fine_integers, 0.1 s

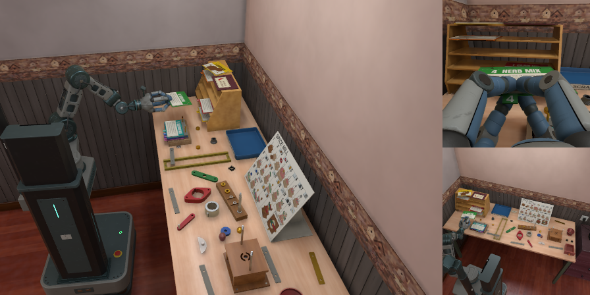R 397 -511 166, 22 -98 1, -69 -16 -70, 6, tips 0 -11 157, 12 0 157, 0 13 157, -13 0 157. Base. Camera -1381 -583 1184, 79 -10 -61, -12 -99 1
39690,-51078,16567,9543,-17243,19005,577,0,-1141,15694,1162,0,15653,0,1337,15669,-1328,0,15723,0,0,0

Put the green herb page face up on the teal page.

39198,-50923,16348,9476,-17359,18899,0,-100,1660,13794,-2638,-100,12356,-200,-2663,12469,2766,-100,12331,-16,0,1
